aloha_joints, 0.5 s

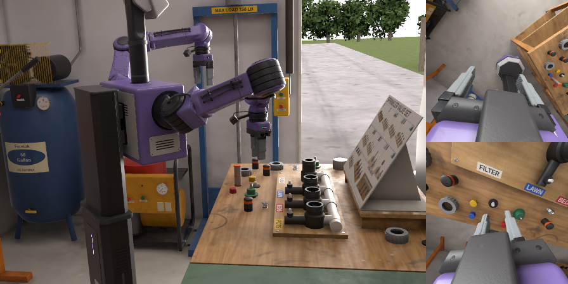R joints 134 56 46 129 -49 -86 98, 389 -208 116, -1 -1 -100, -20 -98 1, 36. L joints 152 47 42 90 -13 -118 66, 493 318 328, 0 0 -100, 0 -100 0, 94. Torso joints 751. Base. Camera -601 -1491 553, 52 82 -23, 84 -54 -4
[2.660, 0.827, 0.734, 1.566, -0.236, -2.051, 1.158, 1.00, 2.341, 0.982, 0.806, 2.256, -0.861, -1.509, 1.716, 0.38, 0.751, 0.000, 0.000, 0.000]

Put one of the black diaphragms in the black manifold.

[2.660, 0.829, 0.734, 1.569, -0.238, -2.049, 1.159, 1.00, 2.147, 0.887, 0.743, 2.249, -1.149, -1.267, 1.919, 0.38, 0.752, 0.000, 0.000, 0.001]
